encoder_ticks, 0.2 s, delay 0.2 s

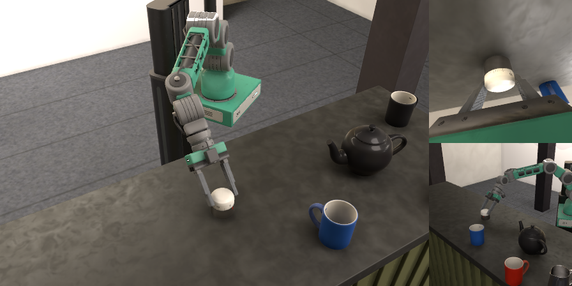R joints 73 32 14 65 -33 31 -16, 415 -621 1039, 59 -34 -73, 50 87 0, 66. Torso joints 515. Camera 809 -1349 1899, -39 68 -63, 87 49 -1
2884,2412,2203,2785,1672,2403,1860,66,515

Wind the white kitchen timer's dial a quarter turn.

2799,2328,2233,2884,1897,2328,1953,56,514
